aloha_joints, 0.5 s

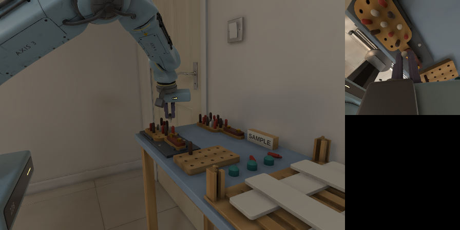R joints 25 58 62 94 -69 59 -31, 622 142 104, 11 21 -97, 91 -40 1, 10. Torso joints 500. Base. Camera 341 -554 278, 38 90 -23, 92 -40 -4
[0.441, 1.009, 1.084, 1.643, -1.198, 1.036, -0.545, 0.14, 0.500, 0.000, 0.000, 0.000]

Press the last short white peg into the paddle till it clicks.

[0.588, 1.027, 1.154, 1.920, -1.286, 0.488, -0.100, 0.00, 0.499, 0.000, 0.000, 0.000]
